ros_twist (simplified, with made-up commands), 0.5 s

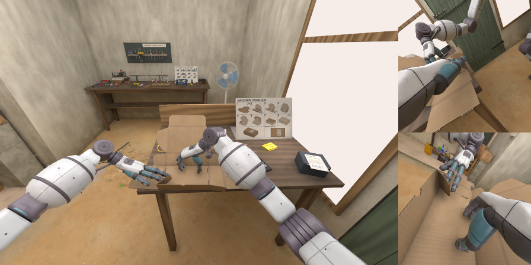R 781 49 842, 0 1 -100, 28 96 1, 70, tips 21 12 153, 30 102 154, 6 103 154. L 710 282 811, -2 -24 -97, 7 97 -24, 35, tips 73 -128 92, 38 -177 120, 5 -189 126. Base. Head 0 31. Camera 223 0 1414, 85 0 -52, 0 -100 0

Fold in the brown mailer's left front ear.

right_twist: {linear: {x: 0.000, y: 0.000, z: 0.000}, angular: {x: 0.00, y: 0.00, z: 0.00}}
right_gripper: {position: 0.069}
right_thumb: {thumb_x: 0.000, thumb_y: 0.000, thumb_z: 0.000}
right_index: {index_x: 0.000, index_y: 0.000, index_z: 0.000}
right_middle: {middle_x: 0.000, middle_y: 0.000, middle_z: 0.000}
left_twist: {linear: {x: -0.041, y: -0.056, z: -0.017}, angular: {x: -0.01, y: 0.00, z: -0.03}}
left_gripper: {position: 0.035}
left_thumb: {thumb_x: 0.000, thumb_y: 0.000, thumb_z: 0.000}
left_index: {index_x: 0.000, index_y: 0.000, index_z: 0.000}
left_middle: {middle_x: 0.002, middle_y: 0.000, middle_z: -0.002}
cmd_vel: {linear: {x: 0.000, y: 0.000}, angular: {z: 0.000}}
head: {pan: 0.00, tilt: 0.00}
